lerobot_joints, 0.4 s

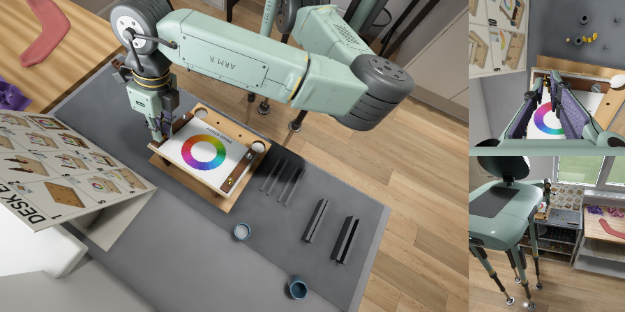R joints -46 104 76 116 86 92 8, 694 -100 915, 26 1 -97, -95 -17 -26, 11. Torso joints 592. Base. Camera 807 169 1375, -34 -18 -92, -57 82 5
{"j1.pos": -46.1, "j2.pos": 103.5, "j3.pos": 76.1, "j4.pos": 116.2, "j5.pos": 86.4, "j6.pos": 92.3, "j7.pos": 8.4, "grip.pos": 9, "t1.pos": 592.4, "forward.pos": 0.0, "left.pos": 0.0, "turn_left.pos": 0.0}

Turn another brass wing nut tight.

{"j1.pos": -46.1, "j2.pos": 103.2, "j3.pos": 75.9, "j4.pos": 116.2, "j5.pos": 86.6, "j6.pos": 92.6, "j7.pos": 26.0, "grip.pos": 0, "t1.pos": 592.4, "forward.pos": 0.0, "left.pos": 0.0, "turn_left.pos": 0.0}
